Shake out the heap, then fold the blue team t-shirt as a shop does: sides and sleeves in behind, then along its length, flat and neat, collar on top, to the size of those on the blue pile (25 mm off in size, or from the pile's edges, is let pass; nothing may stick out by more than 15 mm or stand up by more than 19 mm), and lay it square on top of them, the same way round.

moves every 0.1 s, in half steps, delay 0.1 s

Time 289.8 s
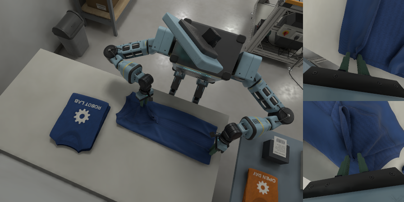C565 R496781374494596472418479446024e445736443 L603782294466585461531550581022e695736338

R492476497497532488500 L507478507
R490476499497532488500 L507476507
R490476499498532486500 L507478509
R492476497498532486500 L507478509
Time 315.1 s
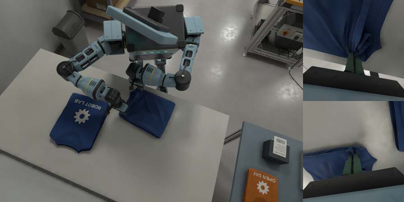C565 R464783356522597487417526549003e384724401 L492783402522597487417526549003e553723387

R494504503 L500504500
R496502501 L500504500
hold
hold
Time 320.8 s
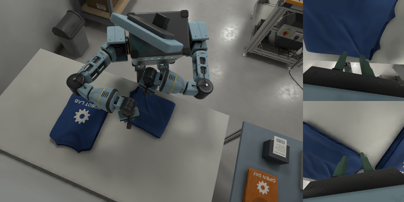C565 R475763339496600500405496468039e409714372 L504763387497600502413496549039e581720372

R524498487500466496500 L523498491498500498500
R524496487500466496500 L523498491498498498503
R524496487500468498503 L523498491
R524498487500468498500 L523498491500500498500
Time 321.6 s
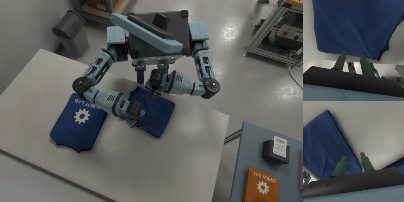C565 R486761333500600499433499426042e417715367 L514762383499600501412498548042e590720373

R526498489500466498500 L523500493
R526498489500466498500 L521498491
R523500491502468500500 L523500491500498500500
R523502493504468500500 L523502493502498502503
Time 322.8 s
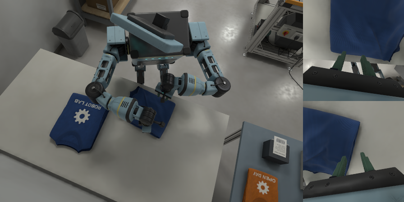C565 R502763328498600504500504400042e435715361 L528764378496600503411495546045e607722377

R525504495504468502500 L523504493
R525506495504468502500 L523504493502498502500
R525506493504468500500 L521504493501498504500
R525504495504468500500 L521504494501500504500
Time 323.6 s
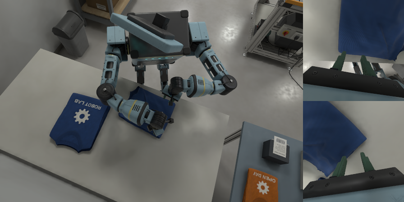C565 R513765326493599508546511412042e449715358 L538765375491599505412490545045e618725382

R525504495502468502500 L521504494501500504500
R525504495504468502500 L523504493501500504500
R525504493504468500500 L523504493
R523504493504470500500 L521504493502498502500
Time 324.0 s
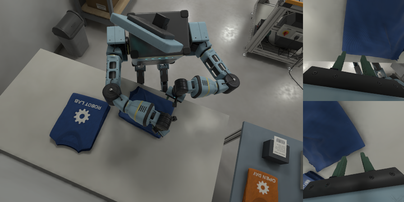C565 R518766324489599508566513426042e457715358 L543766374488599506412487545045e624726385

R523504493504468502500 L521504494503498504500
R525504493504468502500 L523502495
R525504493504468502500 L523502493502500502500
R521504494502472502500 L519504492502500502500
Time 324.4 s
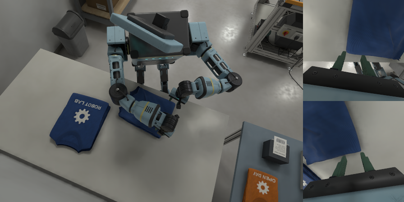C565 R523767323486599508582516444042e465715359 L548767372486599507411484544045e628727389

R512502497502482500500 L513502496
R506500499 L504500499
L500500500
hold
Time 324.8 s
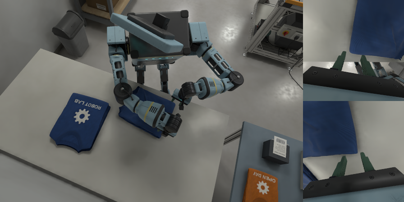C565 R526767322485598508588517457042e470715360 L550767371485598508412482543045e631728390

hold
hold
R498500500
R498500502
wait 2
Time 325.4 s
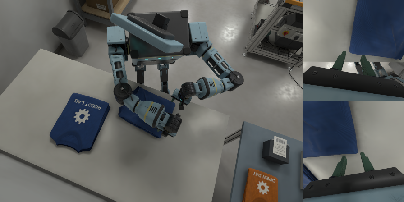C565 R526767322485599508588517456042e470715360 L550767371485598508412483543045e631728390

hold
R498518502498500498500 L496518501498500500500
R494536503498502498500 L493536505498498498497
R491544505499504496500 L491544507499498496500
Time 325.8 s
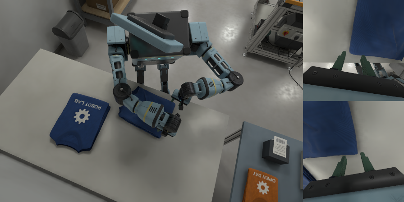C565 R526770323486599507588516456042e469715359 L550770372485599507411483543044e631728390

R493542505 L491542505499500496500
R491542505499502496500 L493540505497500496500
R493540505497502496500 L493540505497498496500
R496532503 L496532503
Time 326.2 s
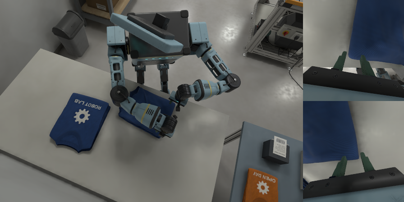C565 R524779324489599506588513454042e464720359 L548779373488599506411487543042e629733390

R498520502 L498522502e500504500
R500516500 L500516500
R500516500 L500514500
R500516500 L500514500
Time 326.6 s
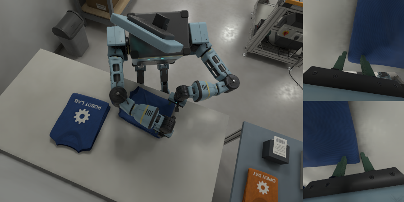C565 R523784324489599505588512453042e463724359 L548784373489599505410488542042e628735390

R500516500 L500516500
R500516500 L500516500
R502514500 L500514500
L500508500
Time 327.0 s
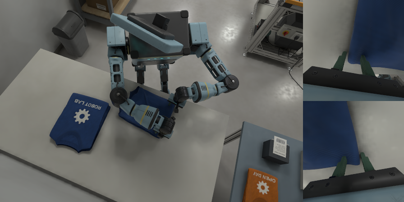C565 R523787324489599505588512453042e463725359 L548787373489599505410488542042e628736390

R500504500
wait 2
R498504500503502504496 L500504500503500506496
R496504501507502511490 L498504500505500511491
R496504501505500511500 L498504500505500509500
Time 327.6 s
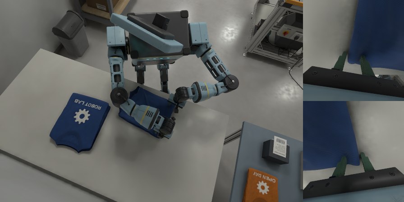C565 R523788324488599506587514453041e464726359 L548787373487599506411486542038e629737391

R498502502503500506492 L498504502503500506490
R496502501501500504500 L496504501503500504490
R496502501502500502495 L496504501502500502497
R496502501502500502500 L496504503501500504500
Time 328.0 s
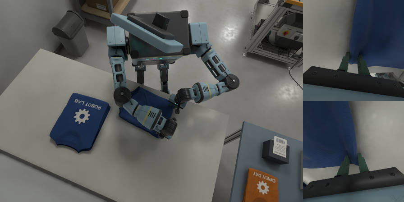C565 R523788324482598509586520454025e468726360 L547787373481598509412479542024e630738393

R494504501501500504494 L494504503501500504492
R494504501503500504500 L494504503503500504500
R494504501503500504494 L496504501504500502494
R494504501501500504500 L496504501502500502500
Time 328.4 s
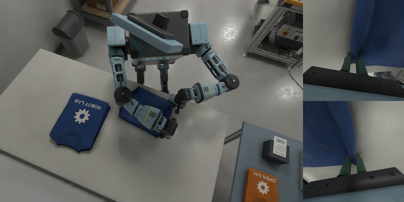C565 R522788325480597511586523454016e468725360 L546787374478597510412476542015e630739393

R494506501501500504494 L496506501502500502495
R494506501501500504494 L496506501501500504500
R494506501501500504500 L498506502501500504500
R494506501501500504500 L498506504504500502500
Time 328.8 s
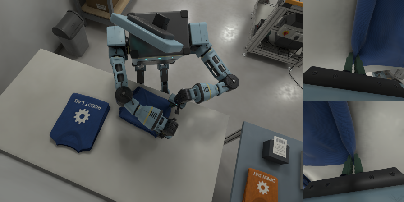C565 R521787325477597512585526455007e470725360 L545787374476596511413473541007e631740394

R494506501503500504500 L496506503504500502500
L496506503
hold
R496506500
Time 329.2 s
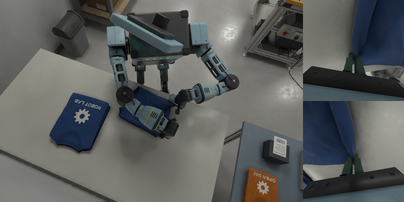C565 R520787326474596514585529455007e471725360 L544787374474596513414471541007e631740394

hold
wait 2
R494490501498500500500 L498488504
R492472501498500498500 L496470503500500498500
R492460501 L494460503499500496500
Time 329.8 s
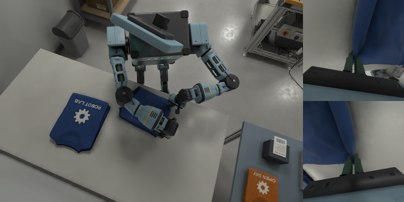C565 R520786326475596513585529455007e470725360 L544785375474596513413471541007e631740394

R494458503498498498500 L494458503
R496458503499498496500 L494458501498502498500
R494456501 L494458501499502496500
R496452501499500496500 L496452501497500494500
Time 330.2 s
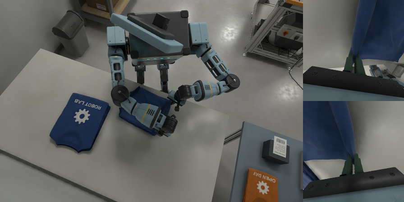C565 R518776326477597512586526456007e465720359 L543776375476596512413473542007e629736391

R496446501495500491500 L498446502497500492500
R498442502495500489500 L498442500495500489500e484456480
R498442500495500489500 L498442500495500489500e480450479
R500444500495500489500e476462501 L498444500495500489500
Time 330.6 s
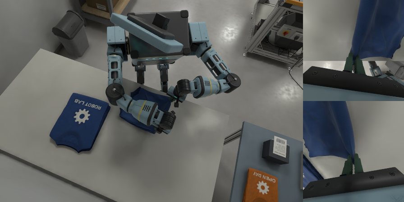C565 R518764327483598509587519455007e460715358 L542764375482598508412481542007e626728387

R498446502495500489500e471454503 L498444500495500489500
R498442502495500489500e475458503 L498442500495500489500
R496444500495500489500e477468503 L498444500495500489500
R499438494493502489500 L501440494496502487500e479442489
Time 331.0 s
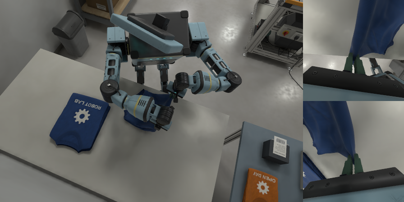C565 R517752327491599505588510454007e454706359 L542752376490599505410489543007e622718383

R499440492494502487500 L503440488494504485500e484420496
R501438490494502487500e488484501 L506438485494504485500e485406504
R499436488494504487500e485476506 L506436485494504487500e487414508
R499438488494504487500 L506436485494504487500e480418512
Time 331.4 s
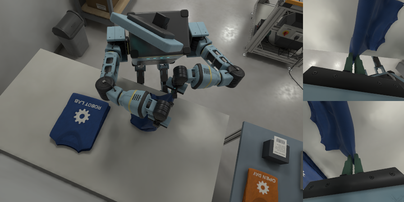C565 R517739325500600500588500453007e451700360 L542739373500600500411500545007e617702382

R499438488492504487500 L506438485492504487500e481412520
R499434488492504487500 L504434484492502487500e479414524
R499438488492504487500 L506438485492504487500e478438517
R499440488492508485500 L513442479492508485500e480458512
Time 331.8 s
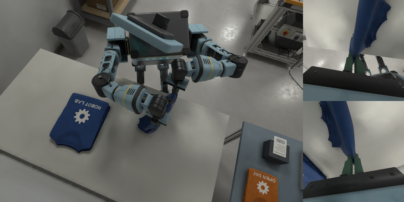C565 R517725322510599494586489450007e448694361 L543725370510599495412511547007e614684386

R497444488492512487500 L517446474492512487500e486458516
R497446488492514487500 L520446472492514487500e489452523
R499446488492514487500 L520446472492514487500e489458521
R497446488492514487500 L520446472492514487500
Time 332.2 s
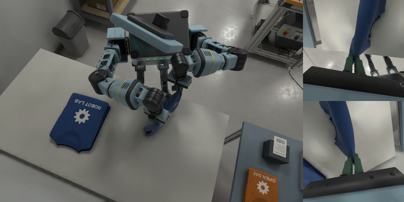C565 R516713320519597487580477444007e445690363 L547713365519597488419523554007e610674390

R497450488492514487500 L520450472492514487500
R493462491491516489500 L516460472491516489500
R488474499491516493500 L511474475491518491500
R486482500493518493500 L511482477493518493500
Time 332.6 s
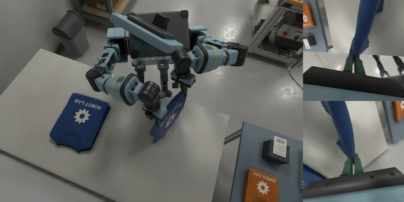C565 R515703318525594478571467438007e443686365 L551703359525595479428532561007e608669392

R486482500493518493500 L511482477493516493500
R488482501493518493500 L511482477493518493500
R488480501493518493500 L509482477493518493500
R488482503493518493500 L509482477493518495500
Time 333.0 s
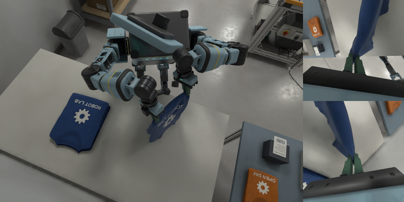C565 R512700318526592470560460431007e438684366 L553699354527592471438539568007e609669393

R488482503493516493500 L509482477493518495500
R488482503493516495500 L509482475493518495500
R488480503493518495500 L507482475493518495500
R490482503493518495500 L507482475491518495500
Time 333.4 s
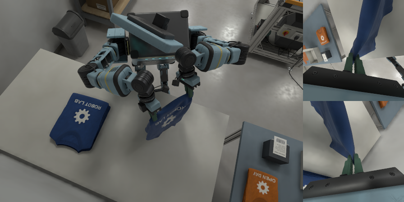C565 R509696318525589462549454426007e434683368 L555696349526589463449545573007e610669394

R490482503493518495500 L507482475491518495500
R490486503493518495500 L507484475491516495500
R489488505491518495500 L505488474493516495500
R492490503490518497500 L503490474492518497500
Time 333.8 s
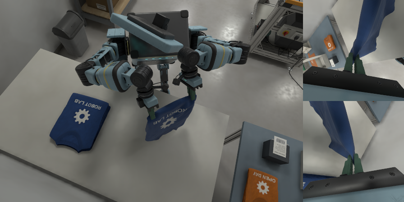C565 R507692319523586453537448423007e432681369 L556692343524586454460552576007e612669394

R492490503492518497500 L503492474490518497500
R493492505492518497500 L505492474490518497500
R491492505490518497500 L505492474490518497500
R491494505490516497500 L503494472490518497500
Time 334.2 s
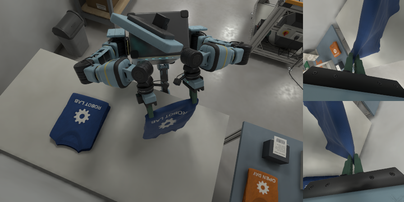C565 R506690320518582445526442422007e430679371 L557690337519582446472557577007e614670394

R493496505490518497500 L501498472490518497500
R495500505490518497500 L501500472490518497500
R495500505490518499500 L501500474490518499500
R493500505492518499500e501486508 L501500474492518499500
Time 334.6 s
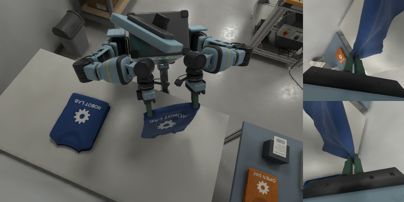C565 R504690321512577438514437424007e429678372 L558690331513578438484563576007e617672394

R495498505492516499500 L501500476492516499500
R498498504494510497500 L502500484494510499500
hold
L500500500
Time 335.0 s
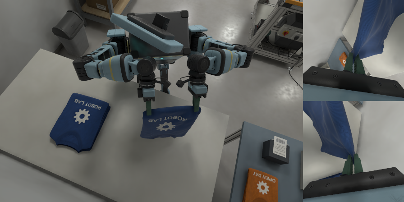C565 R503690322506574433506433426007e429676373 L558690327508575434491567574007e619675394

hold
hold
R500500500
hold
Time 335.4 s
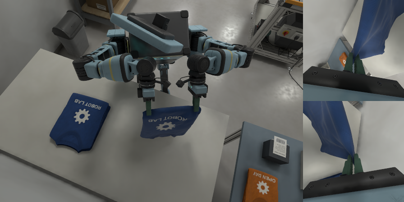C565 R503690322506574433506433426007e429676373 L558690327508575434491567574007e619675394

hold
hold
hold
B499497495
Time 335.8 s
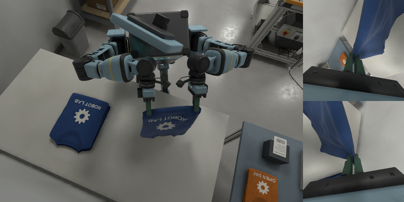C565 R503690322506574433506433426007e429676373 L558690327508575434491567574007e619675394

B496491485
B493484472
B490477461
B487472452
